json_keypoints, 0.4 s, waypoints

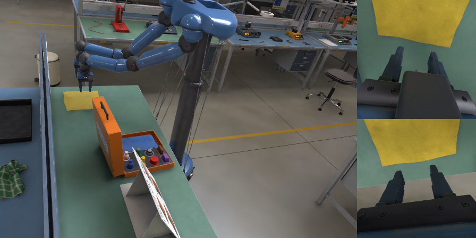R 632 -280 951, 0 0 -100, 100 7 0, 50. L 618 -85 949, 0 0 -100, -100 -7 0, 49. Base. Camera 749 1655 1978, -37 -74 -56, -93 32 18
{"right": {"points": [631.7, -280.6, 1070.8, 597.2, -283.1, 950.7, 667.0, -277.9, 950.9]}, "left": {"points": [618.4, -84.5, 1069.4, 583.4, -87.0, 949.5, 652.6, -82.0, 949.3]}, "base": [0.0, 0.0, 0.000]}

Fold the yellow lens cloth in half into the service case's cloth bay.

{"right": {"points": [630.9, -280.6, 987.0, 596.5, -283.0, 866.9, 666.2, -277.9, 867.1]}, "left": {"points": [618.6, -84.6, 986.1, 583.7, -87.1, 866.2, 653.0, -82.1, 866.0]}}
